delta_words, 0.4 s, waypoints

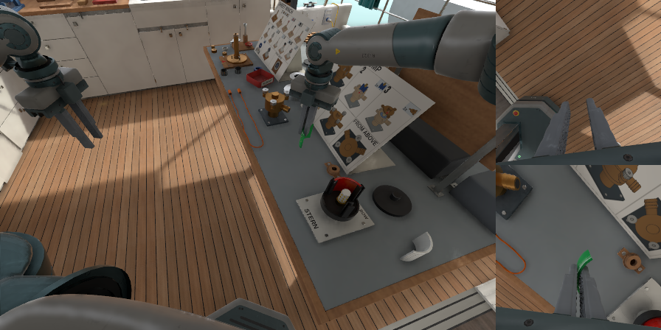R 185 460 540, 0 100 1, 78 0 -62, 6. L -423 391 426, 1 100 0, 14 0 99, 29. Base. Camera 578, 0 76 65, 100 0 0

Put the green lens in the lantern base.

R right 25 up 27 near 66 tipnear 1 ccw 44 close 6 L right 0 tipaway 0 B500500500
